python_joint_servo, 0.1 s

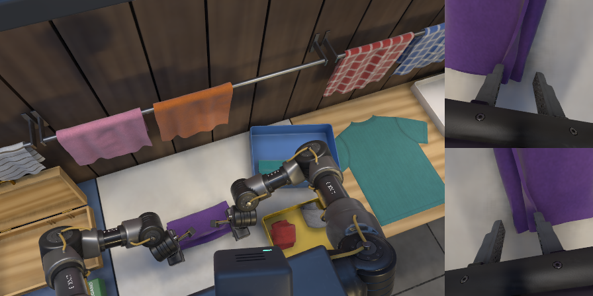R joints 55 20 -107 105 -60 -41 75, 322 -99 37, 5 12 -99, 100 4 5, 42. L joints 54 22 -107 107 -59 -43 78, 318 114 37, 5 -12 -99, -100 -4 -5, 42. Torso joints 880. Camera 110 24 1284, 39 -14 -91, -33 -94 0
right.servo_j([0.953, 0.346, -1.874, 1.840, -1.046, -0.720, 1.307])
right.gripper.move(0.042)
left.servo_j([0.942, 0.388, -1.874, 1.872, -1.036, -0.746, 1.360])
left.gripper.move(0.042)
torso.move(0.880)

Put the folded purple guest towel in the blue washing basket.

right.servo_j([0.947, 0.342, -1.873, 1.854, -1.077, -0.705, 1.342])
right.gripper.move(0.047)
left.servo_j([0.936, 0.377, -1.876, 1.886, -1.072, -0.739, 1.406])
left.gripper.move(0.047)
